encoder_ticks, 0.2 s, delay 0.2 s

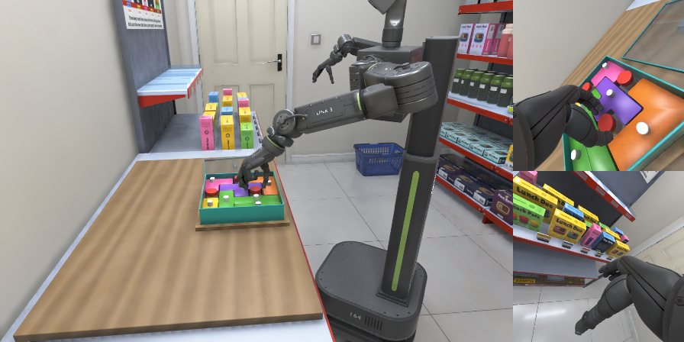R joints 123 92 -107 133 -104 75 -137, 417 -335 242, 0 0 -100, 100 0 0, 81, tips 13 -10 103, 18 89 104, 3 90 105, -11 90 102, -24 88 86. L joints 82 128 -104 122 58 -40 41, 257 568 83, -3 2 -100, -85 -52 2, 37, tips 13 -15 105, 20 -63 105, 5 -64 105, -8 -34 55, -18 -33 47. Torso joints 687. Base. Camera -195 1268 490, 49 -77 -40, -85 -53 -2
3444,3090,835,3557,860,2899,488,81,13,-10,103,18,89,104,3,90,105,-11,90,102,-24,88,86,2975,3504,868,3434,2704,1592,2509,37,13,-15,105,20,-63,105,5,-64,105,-8,-34,55,-18,-33,47,687,0,0,2048

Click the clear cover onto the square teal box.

3442,3090,834,3557,858,2897,489,81,13,-10,103,18,89,104,3,90,105,-11,90,102,-24,88,86,3008,3448,912,3497,2662,1467,2632,37,13,-15,105,20,-64,105,5,-64,105,-8,-34,54,-17,-33,49,689,0,0,2048
